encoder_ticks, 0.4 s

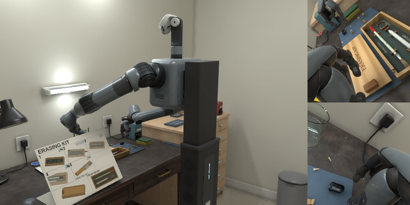R joints 24 31 -57 90 1 -68 80, 570 -125 70, 0 0 -100, 96 -27 -1, 16, tips 16 24 123, 25 69 125, 6 44 75, -13 40 67. L joints 41 50 -56 73 104 -59 -76, 562 226 76, -1 1 -100, -4 100 1, 16, tips 17 -24 108, 26 -69 109, 6 -43 75, -13 -40 67. Torso joints 756. Base. Camera -901 1300 696, 64 -75 -19, -76 -65 0
2323,2405,1403,3072,2059,1273,2962,16,16,24,123,25,69,125,6,44,75,-13,40,67,2516,2614,1413,2876,3234,1376,1183,16,17,-24,108,26,-69,109,6,-43,75,-13,-40,67,756,0,0,2048

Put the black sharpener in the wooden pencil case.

2338,2380,1390,3029,2053,1285,2973,16,16,24,124,25,68,125,6,44,74,-13,40,66,2517,2614,1413,2874,3235,1375,1183,16,17,-24,109,26,-69,109,6,-44,75,-13,-40,67,755,0,0,2048
